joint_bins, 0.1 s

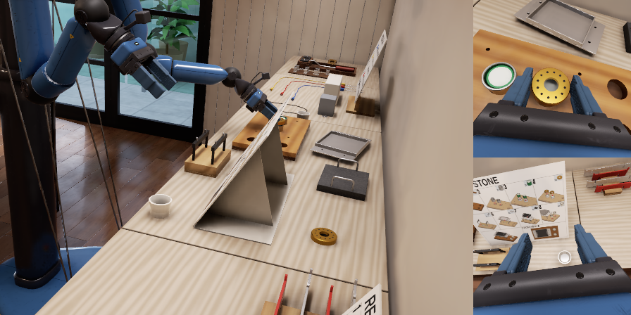R joints 24 0 140 21 -94 162, 497 -313 322, 77 6 -64, 7 -100 0, 70. L joints 20 11 76 21 -34 154, 661 381 81, 82 9 -56, 10 -99 0, 61. Torso joints 801. Base. Camera 905 -1293 603, -20 90 -38, 96 26 10

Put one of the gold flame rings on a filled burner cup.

128 128 128 128 128 128 191 128 128 126 129 129 127 140 128 128 128 128
